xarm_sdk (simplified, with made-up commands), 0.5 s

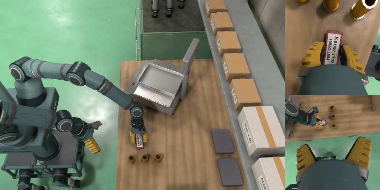R 497 -241 276, 57 2 -82, 4 -100 0, 87. L 672 -130 17, 4 -45 -89, -100 -9 0, 39. Camera 688 -749 1271, 1 60 -80, 100 -2 -1
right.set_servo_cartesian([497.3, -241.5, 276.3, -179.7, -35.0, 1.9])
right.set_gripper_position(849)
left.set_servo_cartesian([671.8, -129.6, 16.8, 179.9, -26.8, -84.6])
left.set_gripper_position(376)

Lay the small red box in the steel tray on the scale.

right.set_servo_cartesian([497.4, -241.4, 276.3, -179.7, -35.0, 1.9])
left.set_servo_cartesian([672.9, -127.1, 41.7, 179.8, -26.7, -84.6])
left.set_gripper_position(326)
